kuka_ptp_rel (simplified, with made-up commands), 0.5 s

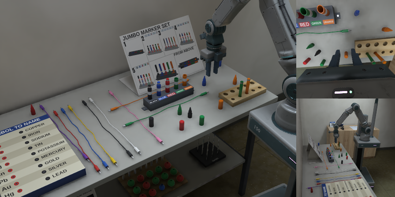R joints 72 29 -12 115 10 37 -6, 131 -447 152, 0 1 -100, -99 -12 0, 32. Torso joints 549. Base. Camera 1008 775 1055, -34 -74 -58, -90 43 -2

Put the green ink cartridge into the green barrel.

PTP_REL {A1 12.73, A2 -3.72, A3 1.49, A4 10.90, A5 -0.47, A6 -7.53, A7 -12.46}
